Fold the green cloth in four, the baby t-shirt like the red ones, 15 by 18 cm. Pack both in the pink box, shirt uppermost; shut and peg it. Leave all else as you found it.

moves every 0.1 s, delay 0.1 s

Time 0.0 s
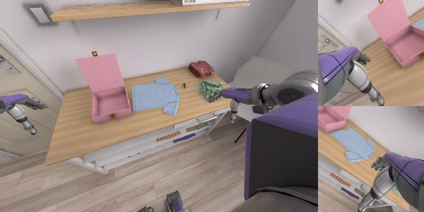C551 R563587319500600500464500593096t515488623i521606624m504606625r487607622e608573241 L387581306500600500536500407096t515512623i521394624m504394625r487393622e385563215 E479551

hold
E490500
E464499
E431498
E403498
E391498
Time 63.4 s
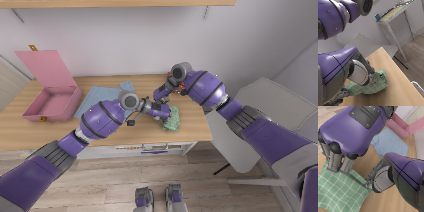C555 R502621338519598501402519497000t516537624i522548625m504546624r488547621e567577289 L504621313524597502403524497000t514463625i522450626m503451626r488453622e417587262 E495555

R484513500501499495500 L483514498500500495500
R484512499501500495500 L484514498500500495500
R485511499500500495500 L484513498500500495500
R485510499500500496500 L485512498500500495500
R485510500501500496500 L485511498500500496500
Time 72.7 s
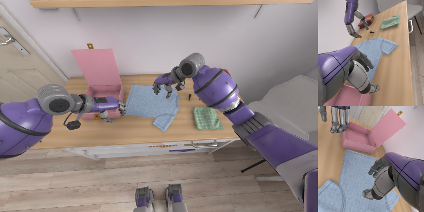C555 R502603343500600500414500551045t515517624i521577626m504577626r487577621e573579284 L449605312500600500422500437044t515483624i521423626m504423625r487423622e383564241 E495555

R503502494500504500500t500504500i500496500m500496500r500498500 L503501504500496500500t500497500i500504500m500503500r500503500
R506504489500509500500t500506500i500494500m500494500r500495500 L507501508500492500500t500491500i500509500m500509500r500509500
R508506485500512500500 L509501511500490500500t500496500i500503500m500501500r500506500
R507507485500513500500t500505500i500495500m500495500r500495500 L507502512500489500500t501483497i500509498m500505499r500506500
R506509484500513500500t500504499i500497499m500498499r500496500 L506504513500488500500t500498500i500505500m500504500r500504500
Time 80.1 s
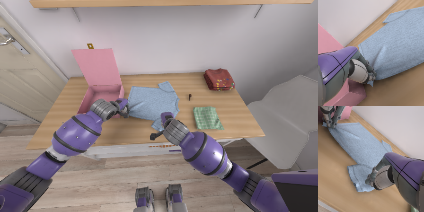C555 R506634314499600504489496599000t513548622i521544623m503547625r487547621e570600245 L451634336500600504490504401000t515456624i521451625m505449626r487453622e407588246 E495555

hold
Rt502494502
Rt502505497i499496498m500498498 Lt508464477m500511494
Ri500495498m500498498
Rt502503498i500497499m500499499
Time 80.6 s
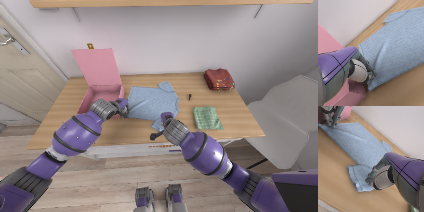C555 R506634314499600503489496599000t513547622i522549625m503550625r487551621e570600245 L450634336500600504490504401000t513452623i522451625m505452625r487453622e407588246 E495555

Rt501497500i501501500m500501500 Lt502496498i499503498m499500499r500496500
Lt502497499
Ri500501501m499501501 Lt502493497i499506497m500501499
Rt500497500i500501501 Lt503479489i498515493m500505497
Lt503482491i499513495m500504498
Lt502490495i499509497m500502499
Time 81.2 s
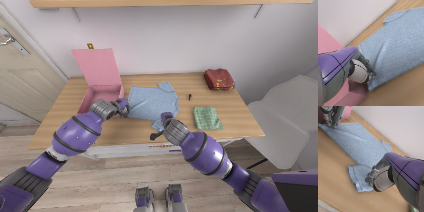C555 R506634314499600503489496599000t513545621i523551626m502551626r487551621e570600245 L450634336500600504490504401000t514452622i522449625m503451624r487449622e407588246 E495555

Lt501500499i499503499m500500501
Lt500503500i498500500m500499501
Li499501500
R499500501i501500500r500501500 Lt500501500i500501500m499499500
R496500502501502500500t500492502i501507502m500507501r500508501 L499500500503500500500t500507501i501495501m500493501r500494501
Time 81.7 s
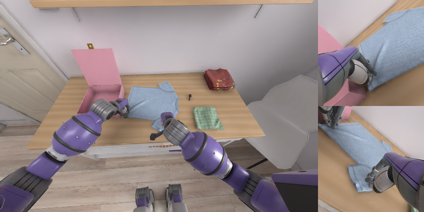C555 R506634314499600503489496599000t513544621i523551626m502551626r487551621e570600245 L450634336500600504490504401000t514455622i523448626m503451625r487449622e407588246 E495555

R494500504502504500500t500479503i502518502m499516501r500519501 L499500500504500499500t500518501i501485501m499485501r500489500
R493500504t501473502i500525501m499527501r500522501 L499500500503500499500t500524501i501479502m500481501r500480500
R494500505i499520499m501519500r501515499 Li499481500m501485500
R496500503i498513498m500510499 L500500500t500510500i498490498m501490499r500489500
R498501501i498505498m502503498r500505499 L500501500t501503500
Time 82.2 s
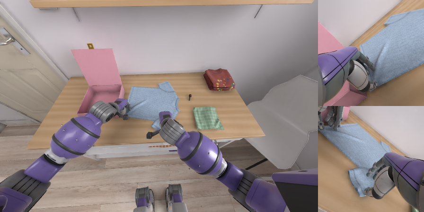C555 R503634316499600505493495600043t514518624i523574627m502576627r488573622e566601246 L450633336501600508490508401034t513478624i523428627m503430626r487430622e407588244 E495555

R500505500t501499500m501501499 L500505500
R500509500 L500509500
R501510500t501501501i499500499m501500500 L500511499t501499501
R500509500 L500509500i499501500m501501500
L500506500
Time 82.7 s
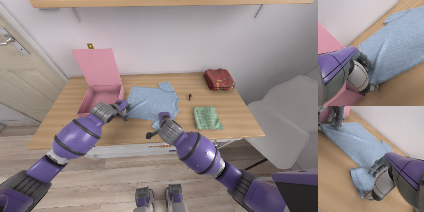C555 R502637316499600505493494600047t514515624i521577625m504577626r488577621e566601245 L450637336501600508490508401038t514480624i522427626m503427625r487427622e407589244 E495555

hold
Rt501501500
Lt501498500
Rt501504500i500497500m500496500r500497500 Lt501496500i500504500m500503500r500504500
Rt501505500i500495500m500494499r500495500 Lt501495500i500506500m500505500r500506500
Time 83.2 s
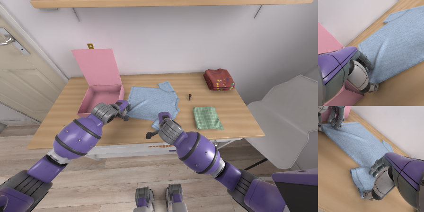C555 R502637316499600505492495600045t514516624i521577625m504577626r488577621e566601246 L450637336501600507490507401036t514479624i521428626m504429625r487428622e407589245 E495555

Li500506500
Ri500496500m500495500r500495500 Lt501495500i500506500m500505500r500506500
R501505501t501505500i500496500m500496500r500495500 Lt501495500i500506500m500505500r500506500
Ri500496500m500496500r500495500 Lt501494500i500506500m500505500r500506500
Rt501500500i500496500m500495500r500495500 Li500506500m500505500r500506500
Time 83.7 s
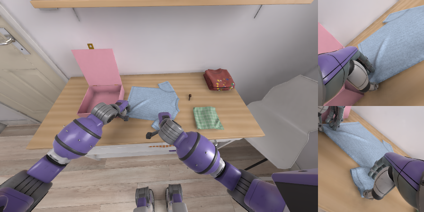C555 R502637316499600505492495600036t514518624i521569625m504569625r488568621e566601246 L450637336501600507490507401026t514478625i521438626m504437625r487438622e407589245 E495555

Ri500496500r500495500 Lt501493500i500507500m500505500r500506500
Ri500496500m500496500r500495500 Lt501492499i500507499m500505500r500506500
Ri500496500m500495500r500495500 Lt501491499i500507499m500505500r500506500
Ri500496500m500495500r500495500 Lt501490499i500506499m500505500r500506500
Ri500496500m500495500r500495500 Li500505500m500505500r500506499
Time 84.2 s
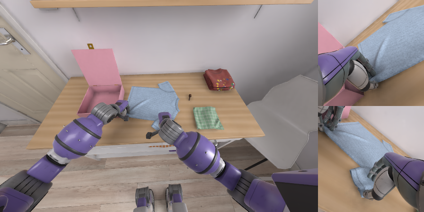C555 R502637316499600505492495600030t514517624i521563625m504561625r488561621e566601246 L450637336501600507490507401013t514474625i521448625m504444625r487447622e407589245 E495555

Ri500495500m500495500r500495500 Lt501492500i500504500m500505500r501506499
Ri500495500m500495500r500495500 Lt501492500i500504499m500505500
Ri500495500m500495500r500495500 Lt500491500m500505500
Ri500495500m500495500r500495500 Lt501489499m500505500r500501500
Ri500495500m500495500r500495500 Lt501488499
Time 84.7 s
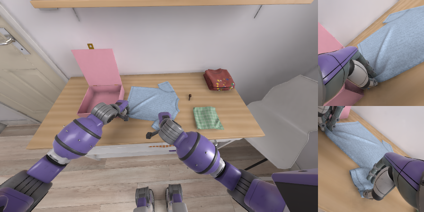C555 R502637316499600505493495600023t514517624i521556626m504554625r487553622e566601246 L450637336501600507490507401002t514469626i521453625m504452626r488453621e407589245 E495555

Ri500495500m500495500r500495500 Lt501488499
Ri500494500m500495500r500495500 Lt500488499
Ri500494499m500495500r500497500 Lt500487498
Rt501506500i500498499m500499499 Li501500500
Rt502524496i499490496m500495497 Lt503474490i499510496m501507496
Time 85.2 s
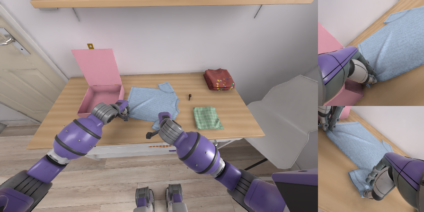C555 R502637316499600505493495600016t514517624i521549625m504547625r487547622e566601246 L450637336501600507490507401000t514465627i521451625m504452626r488453621e407589245 E495555

Rt504540488i498482491m501491494 Lt505459480i498519491m501511493
Rt506545481i498479488m501487493 Lt507452471i496525486m502514491
Rt505539482i497480488m501491495 Li497524487
Lt506453472
Rt506537481 Lt507455473
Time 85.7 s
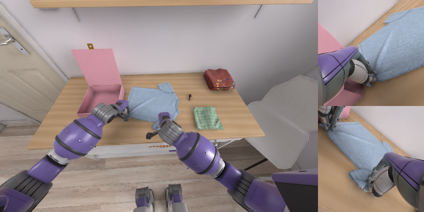C555 R502637316499600505493495600000t515533623i521545624m505543623r487547622e566601245 L450637336501600508490508401000t514459625i521451625m503451626r488453621e407589244 E495555

Rt506537481
Rt506537481
hold
Rt506537481
hold
hold
hold
hold
hold
hold
hold
Rt506537481
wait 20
R501499500 L499500498
R502494500 L499496497e495496499
R502492499 L500493496
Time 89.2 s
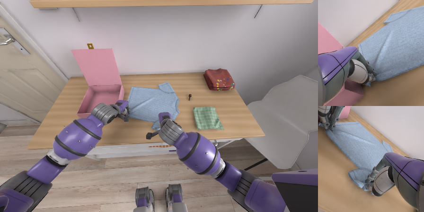C555 R503636316499600505493495600000t515534623i521546624m505543623r487547622e566601245 L450636335501600507490508401000t513459625i521451625m503451626r488453621e407589244 E495555

R503492498 L501492495
R504496497499499500500 L502496492499498500500
R506498498499498500500 L502498491499497500500
R507500497499497500500 L504499488498496500500
R509500495498496499500 L505500485498496500500
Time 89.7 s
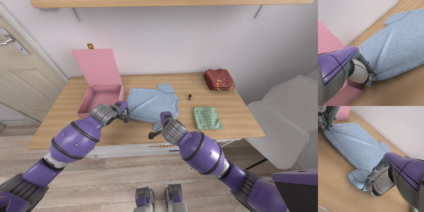C555 R505634315499600504490496599000t515535623i521546624m505543623r487547622e569600244 L451634331501600506494506400000t513459625i521451625m503451626r488453621e406589241 E495555

R510500494498496499500 L505501484498496501500
R511500494498496500500 L506500484498496501500
R511500493499497500500 L507500485498497500500
R511500493499497500500 L507500487498498500500
R511500492499497500500 L507501487498498500500
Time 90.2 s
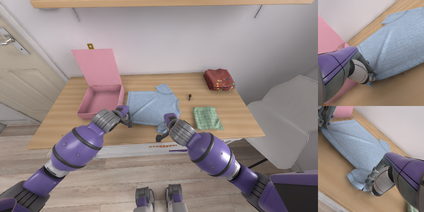C555 R511634311500600501484498599000t515535623i521546624m505544623r487547622e576598243 L454634323500600503500503400000t513459625i521451625m503451626r488453621e408591237 E495555

R511501492499497500500e516494497 L507500489498498500500
R509501492e514494497 L507500490
R508501493499498500500 L507501491499499500500
R508500493 L506500492499499500500
R508500494499498500500 L505500493
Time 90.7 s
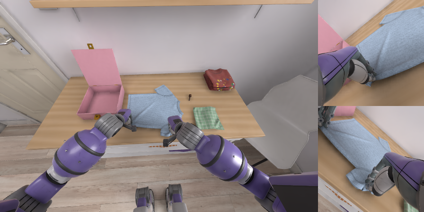C555 R516634307500600500480500598000t515535623i521546624m505544623r487547622e583595240 L458634318500600501502501400000t513459625i521451625m503451626r488453621e410593235 E495555

R505500496 L503500496
hold
hold
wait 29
R500499500
R500495502499500499500 L500500500498500500500
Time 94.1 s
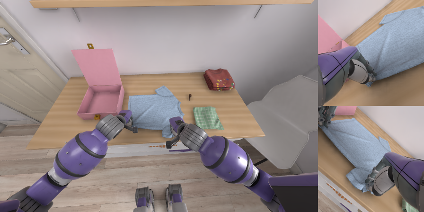C555 R517634306500600500479500598000t515535623i521546624m505544623r487547622e585594240 L459634317500600500502500400000t513459625i521451625m503451626r488453621e410593234 E495555

R500491504498500499500 L500499500497500500500
R500489506497500500500 L500499501497500500500
R500488507497500500500 L500499502497500500500
R500488507496500500500 L500499502496500500500
R500488507496500500500 L500498502496500499500
